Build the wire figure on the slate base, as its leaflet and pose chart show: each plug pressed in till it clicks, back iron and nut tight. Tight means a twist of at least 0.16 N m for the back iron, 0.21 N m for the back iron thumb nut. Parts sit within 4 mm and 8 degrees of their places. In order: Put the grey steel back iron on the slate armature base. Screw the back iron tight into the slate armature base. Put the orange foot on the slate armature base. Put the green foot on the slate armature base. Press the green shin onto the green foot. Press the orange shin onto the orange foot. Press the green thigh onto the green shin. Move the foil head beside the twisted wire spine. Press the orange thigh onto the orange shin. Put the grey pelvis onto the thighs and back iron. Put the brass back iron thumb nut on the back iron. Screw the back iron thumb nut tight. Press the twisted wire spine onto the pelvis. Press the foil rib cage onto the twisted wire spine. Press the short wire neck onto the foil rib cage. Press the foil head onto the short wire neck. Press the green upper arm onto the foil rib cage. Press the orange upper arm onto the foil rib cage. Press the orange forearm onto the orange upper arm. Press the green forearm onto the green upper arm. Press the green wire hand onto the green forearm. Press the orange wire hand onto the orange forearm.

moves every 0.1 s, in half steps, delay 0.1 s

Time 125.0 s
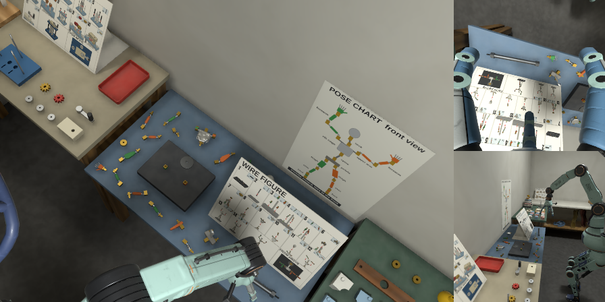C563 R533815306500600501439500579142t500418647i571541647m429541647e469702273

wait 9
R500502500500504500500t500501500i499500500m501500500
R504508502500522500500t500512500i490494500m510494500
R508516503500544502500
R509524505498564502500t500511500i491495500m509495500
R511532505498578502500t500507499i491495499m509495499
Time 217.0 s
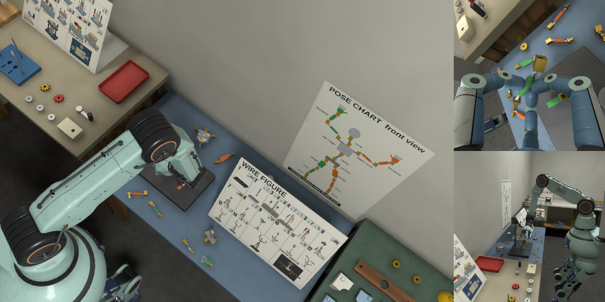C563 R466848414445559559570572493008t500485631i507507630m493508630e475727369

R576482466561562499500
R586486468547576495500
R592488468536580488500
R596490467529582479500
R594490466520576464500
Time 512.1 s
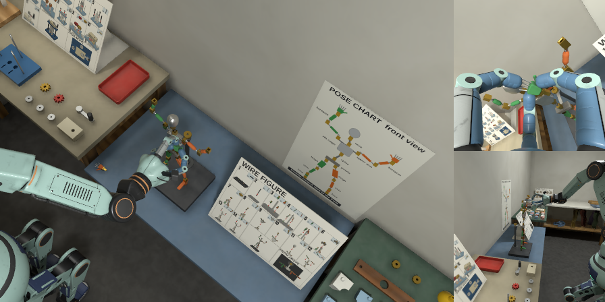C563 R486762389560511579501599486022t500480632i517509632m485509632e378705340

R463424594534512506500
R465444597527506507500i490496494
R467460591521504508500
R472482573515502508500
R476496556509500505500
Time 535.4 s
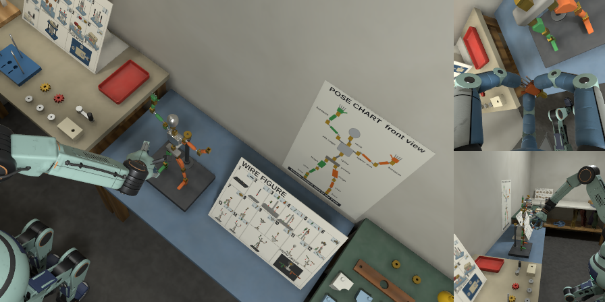C563 R463815396506577563482563424022t500479632i514508632m483509632e391713346

R575396478553522480500
R577394477551522474500
R575398478548522471500t500505497i496498498m506495497
R575398480544522467500t500506497i495497497m506495496
R572400482542524465500i494497497m507494496
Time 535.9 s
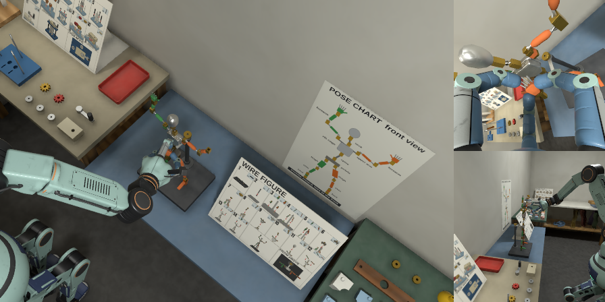C563 R486781390535534587489594468022t500479632i514507632m483509632e392711338

R567410481538524466500
R560426485532520469500t500507496i493496496m508493495
R557454494523516476500t500508496i492495495m509493494
R548482505514512485500
R527498507507506493500t500509495i491495494m510492493
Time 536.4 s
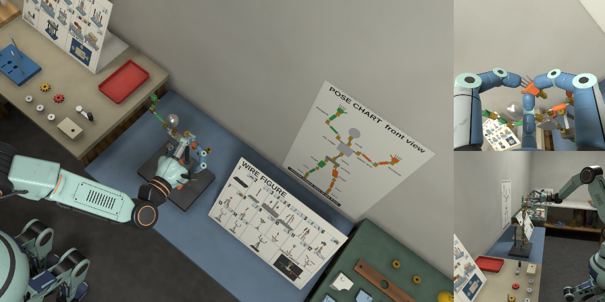C563 R502761385554499584512599493021t500479633i514507632m483509633e395714337

R509502505t500508495i493496495m508493494
Rt500506496i495497497m507494496
hold
hold
Ri495498497m507494495
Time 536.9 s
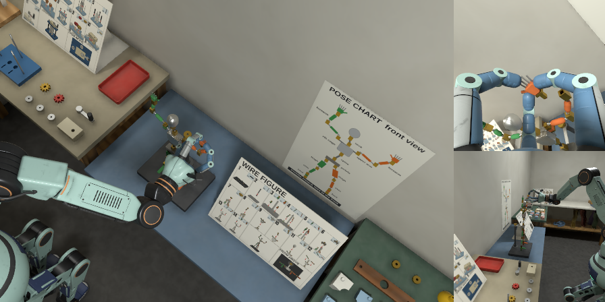C563 R505760386556495583515599496021t500479633i514507632m483509633e398716338

hold
hold
hold
R510508499508500497500
R520514500513498493500
R524516501513498491500t500507496i494498497
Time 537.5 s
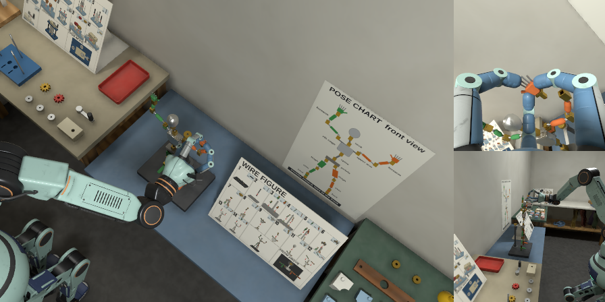C563 R507761386556491582516599500021t500479632i514507632m483509633e402718338

R520514500513498493500t500506496i495498497
R510512499
R502508500502500498500
hold
R500502500
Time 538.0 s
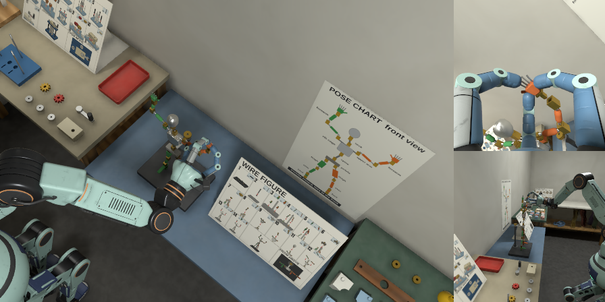C563 R510764386554483582520598506021t500479632i514507632m483509633e406723338

hold
hold
R500504502500502500500
R500508502
R500512502
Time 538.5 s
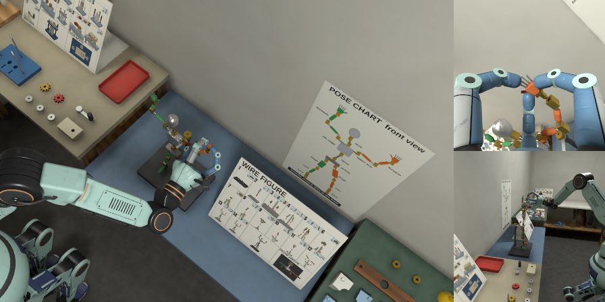C563 R510765386555483582520598506021t500479632i514507632m483509633e406723338

R500514502
R500512500
R500512500
R500512500
R500512500
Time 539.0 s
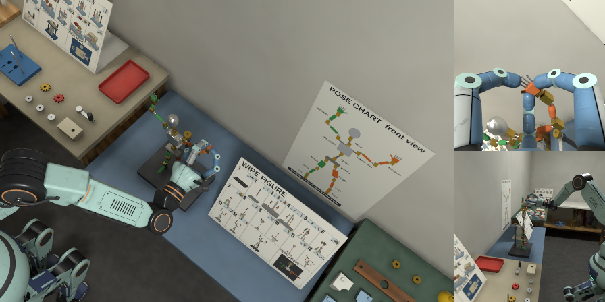C563 R510768386555483582520598506022t500479632i514507632m483509633e408724338

hold
Rt500508496i493498497m508493494
Rt500509495i492498496m509493493
Rt500510494i491497495m510492492
hold
R500502502
R500498502
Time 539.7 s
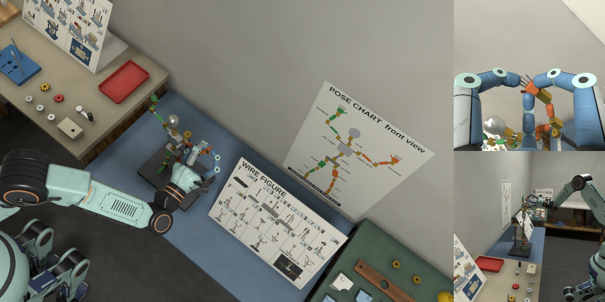C563 R510769386555483582520598506022t500478633i515506632m483508633e408725338

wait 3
Rt500505497i495499498m505496497
Rt500501500i500499500m501500500
Rt500498500i502501500m498501500
Rt500496500i503502500m497502500
Ri503502500m497502500
Rt500499500i504503500
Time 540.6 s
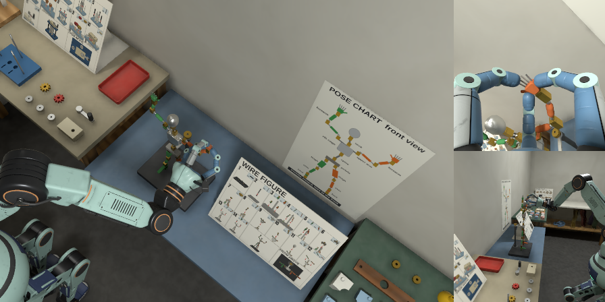C563 R510769387555483582520598506025t500477633i516507633m482509633e408725338

Rt500501500i503503500m499501500
Rt500502500
hold
hold
R495500493
R488502483
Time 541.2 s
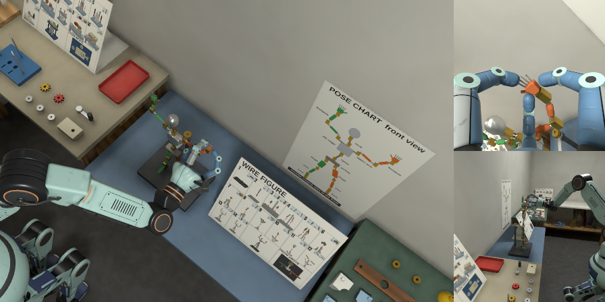C563 R510769387555483582520598506030t500477633i520511633m480511633e408724338

R488504481
hold
hold
R500500500
hold
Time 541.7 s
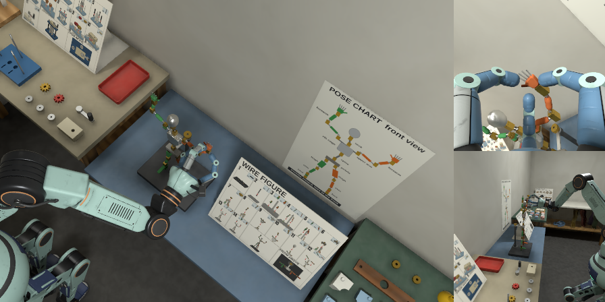C563 R508769384555483582520598506030t500477633i520511633m480511633e407724337

hold
hold
R500498500
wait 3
R490502483t500491501i510506503m490506503
R476506465t500488506i515509509m485509509
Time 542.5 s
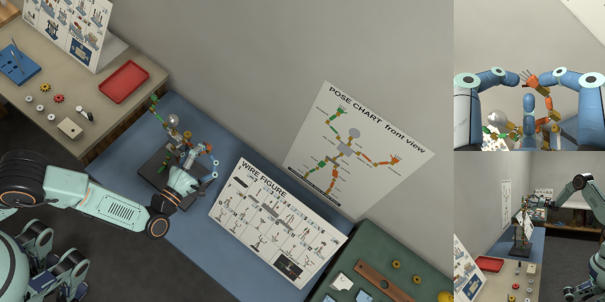C563 R508769383555483582520598506030t500477633i520511633m480511633e407723336

R465510450t500486508
R462512443
R464512444t500494504
R467510450t500498501
R476508465t500498501
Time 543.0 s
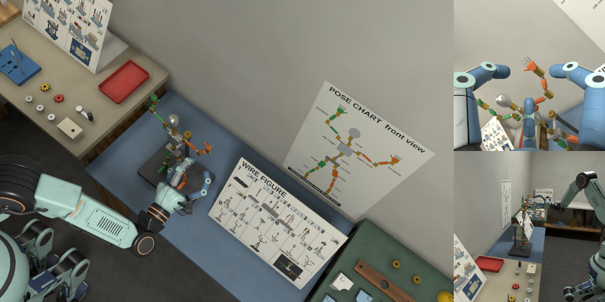C563 R499772371555484582520598506063t500461641i535519642m466519642e405720332

R484504478t500499500
R493502489
hold
hold
hold
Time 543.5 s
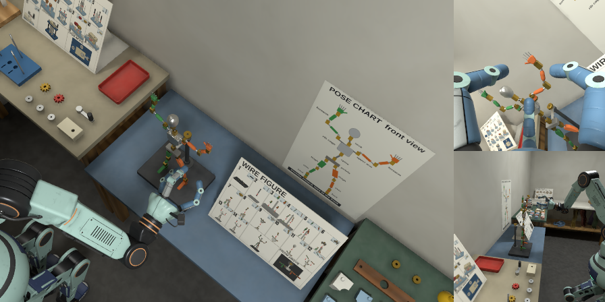C563 R496773365555484582520598506064t500460642i535520642m465520642e404719330

hold
hold
hold
hold
hold
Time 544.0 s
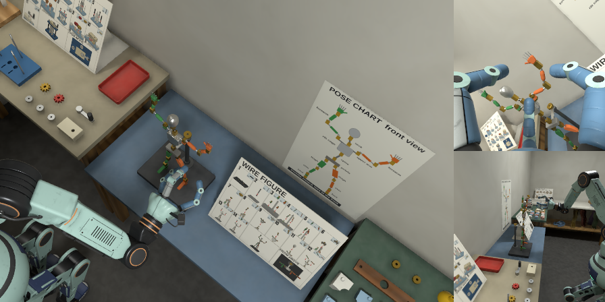C563 R496773365555484582520598506064t500460642i535520642m465520642e404720330

hold
hold
hold
hold
hold
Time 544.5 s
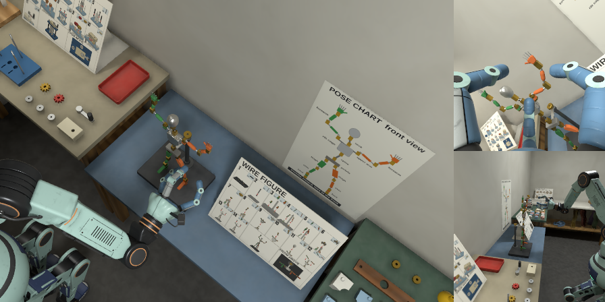C563 R496773365555484582520598506064t500460642i535520642m465520642e404720330

done
